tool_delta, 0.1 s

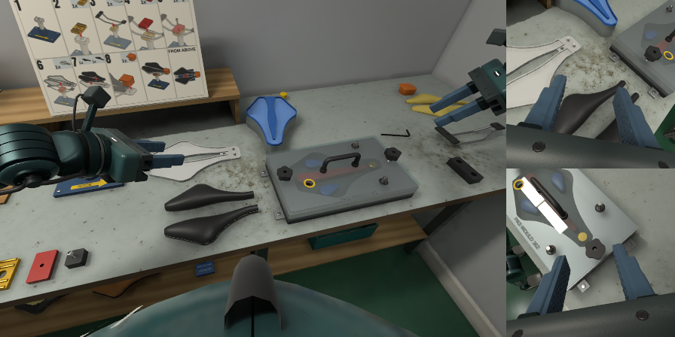R 412 307 454, -60 78 19, 29 -1 96, 46. L -166 323 342, 54 57 62, 77 -3 -64, 50. Base. Head 0 47. Camera 1332, 0 73 68, 100 0 0

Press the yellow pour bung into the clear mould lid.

R500500500500500500500 L500501500 B506485524
